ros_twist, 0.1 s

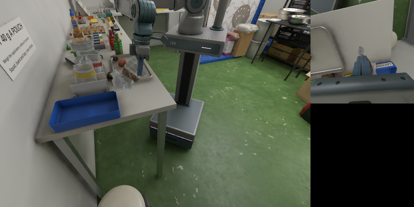R 550 -94 930, 14 -8 -99, 79 61 7, 2. Base. Camera 1029 191 1236, -69 -30 -66, -40 92 0

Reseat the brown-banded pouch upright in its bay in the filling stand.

twist: {linear: {x: 0.001, y: 0.000, z: 0.000}, angular: {x: 0.06, y: 0.01, z: -0.66}}
gripper: {position: 0.004}
cmd_vel: {linear: {x: 0.000, y: 0.000}, angular: {z: 0.00}}
